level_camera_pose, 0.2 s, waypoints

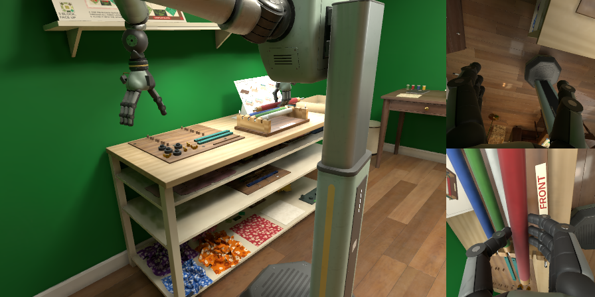R 319 339 1698, -15 97 21, 56 26 -79, 25, tips 0 -23 144, 23 20 146, 0 20 146, -23 20 146. L -267 209 935, 0 100 0, 63 0 78, 126, tips 0 76 145, 23 -74 147, 0 -74 147, -23 -74 147. Base. Camera 503, -2 34 94, 100 5 0
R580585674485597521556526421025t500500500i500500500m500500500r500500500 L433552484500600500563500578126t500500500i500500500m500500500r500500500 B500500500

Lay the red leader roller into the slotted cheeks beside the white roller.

R587588680478594525563534430011t500521492i500489496m500489496r500490496 B499500500
